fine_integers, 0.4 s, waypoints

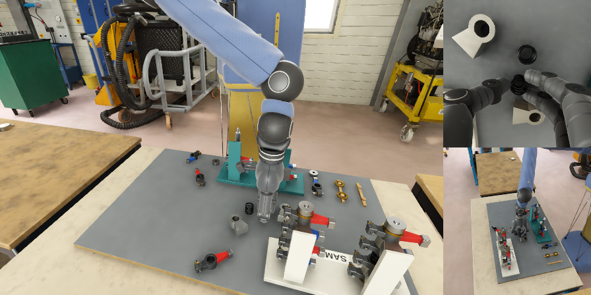R 875 -93 39, 1 0 -100, -96 29 -1, 18, tips 0 -21 177, 15 20 178, -15 19 178. Base. Camera 1342 -215 525, -86 0 -51, 1 100 -1
87516,-9281,3863,-18648,25202,-37,1789,0,-2085,17665,1517,1988,17810,-1517,1920,17840,0,0,0

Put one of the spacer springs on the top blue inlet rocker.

87496,-9275,3895,-18650,25204,-36,18,0,-1575,17565,1517,1582,17740,-1517,1439,17742,-2,-1,2
